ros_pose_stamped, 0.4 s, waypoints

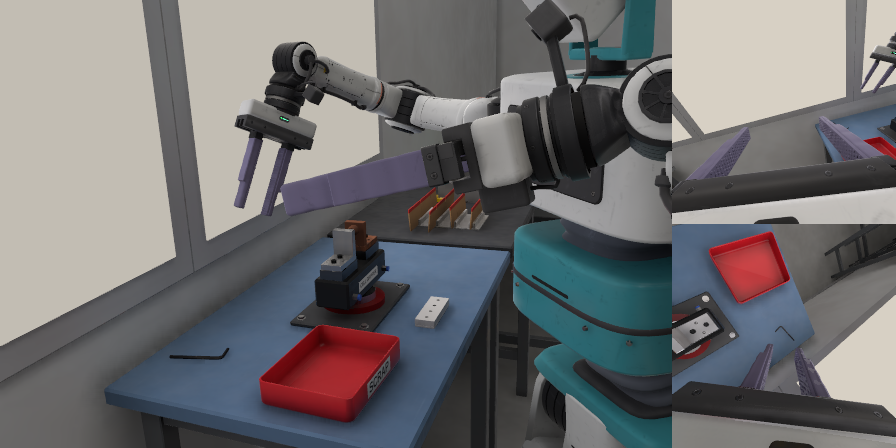R 470 -367 1103, 38 22 -90, 88 21 43, 40. L 452 155 1236, 77 -59 -25, -63 -77 -12, 128. Base. Camera 579 669 1355, -23 -93 -27, -97 25 -6
right_pose: {position: {x: 0.4700, y: -0.3670, z: 1.1034}, orientation: {x: 0.592, y: 0.773, z: 0.210, w: 0.087}}
right_gripper: {position: 0.0404}
left_pose: {position: {x: 0.4518, y: 0.1547, z: 1.2364}, orientation: {x: 0.730, y: -0.301, z: 0.591, w: 0.163}}
left_gripper: {position: 0.1280}
base: {forward: 0.0000, left: 0.0000, turn_left: 0.000}

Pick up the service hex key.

right_pose: {position: {x: 0.5422, y: -0.3557, z: 1.0174}, orientation: {x: 0.404, y: 0.909, z: 0.086, w: 0.064}}
left_pose: {position: {x: 0.4518, y: 0.1548, z: 1.2364}, orientation: {x: 0.730, y: -0.301, z: 0.591, w: 0.163}}
base: {forward: -0.0001, left: 0.0000, turn_left: 0.000}
